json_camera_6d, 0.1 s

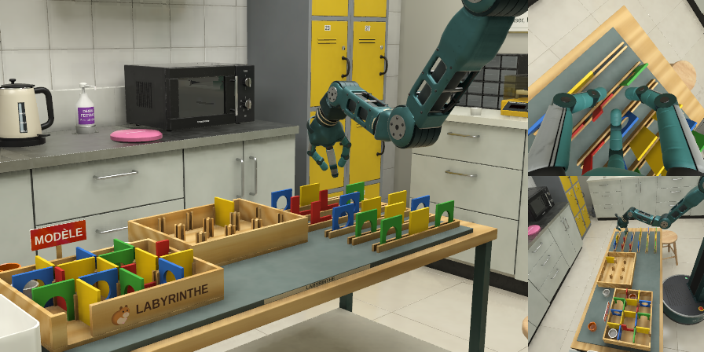R 185 -25 1824, 22 78 58, 87 12 -49, 34, tips 0 -25 153, 21 12 152, -22 13 152. Base. Camera 486, 0 -98 -20
{"arm": {"position": [0.185, -0.025, 1.824], "rotation": [0.448, -0.613, 0.651, 0.865, 0.115, -0.488], "gripper": 0.034, "thumb": [0.000, -0.025, 0.153], "index": [0.021, 0.012, 0.152], "middle": [-0.022, 0.013, 0.152]}, "base": [0.000, 0.000, 0.000]}

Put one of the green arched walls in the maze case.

{"arm": {"position": [0.220, -0.029, 1.845], "rotation": [0.562, -0.601, 0.569, 0.773, 0.135, -0.620], "gripper": 0.033, "thumb": [0.000, -0.026, 0.153], "index": [0.022, 0.012, 0.152], "middle": [-0.022, 0.013, 0.152]}, "base": [0.000, 0.000, 0.000]}
